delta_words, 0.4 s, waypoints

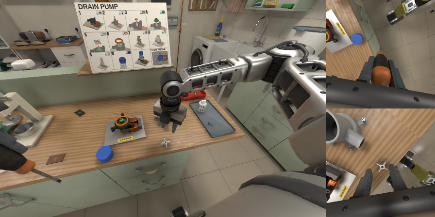R 25 374 275, 1 100 2, 87 0 -49, 37. L -270 186 74, 2 100 -2, -38 -1 -93, 29. Base. Head -20 44. Camera 473, 0 69 72, 100 0 0

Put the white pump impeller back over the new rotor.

R left 13 down 44 near 23 tipnear 1 tipleft 1 L right 0 close 29 B500500500 E501500
